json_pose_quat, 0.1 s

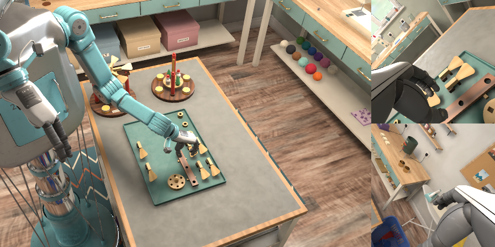R 440 -115 615, 0 0 -100, 100 -8 0, 96, tips 15 -12 123, 21 106 124, 4 106 125. L 432 385 89, 0 0 -100, -46 -89 0, 35, tips 15 -22 125, 24 -72 125, 7 -72 125. Base. Camera 966 -324 1208, -42 54 -73, 76 65 4
{"right": {"position": [0.440, -0.115, 0.615], "rotation": [0.001, 0.736, 0.677, 0.001], "gripper": 0.096, "thumb": [0.015, -0.012, 0.123], "index": [0.021, 0.106, 0.124], "middle": [0.004, 0.106, 0.125]}, "left": {"position": [0.432, 0.385, 0.089], "rotation": [0.002, -0.971, 0.237, -0.001], "gripper": 0.035, "thumb": [0.015, -0.022, 0.125], "index": [0.024, -0.072, 0.125], "middle": [0.007, -0.072, 0.125]}, "base": [0.000, 0.000, 0.000]}

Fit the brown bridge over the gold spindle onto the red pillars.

{"right": {"position": [0.440, -0.115, 0.614]}, "left": {"position": [0.442, 0.377, 0.077], "rotation": [0.001, -0.971, 0.238, -0.003], "gripper": 0.036}}
